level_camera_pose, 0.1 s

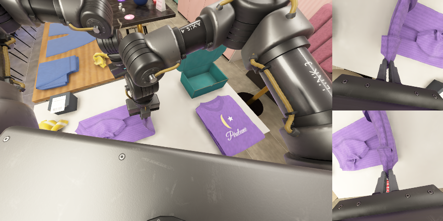R -98 441 206, -15 99 -2, 93 15 33, 8. L -185 440 403, 4 100 2, -87 4 -49, 7. Base. Head 8 62. Camera 662, 0 88 47, 100 0 0
R476610301485599498593515533008 L454610351504600502413504451007 B500500500 E500500

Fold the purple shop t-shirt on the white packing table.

R467607298480598498592520534007 L445607347505600503413506452007
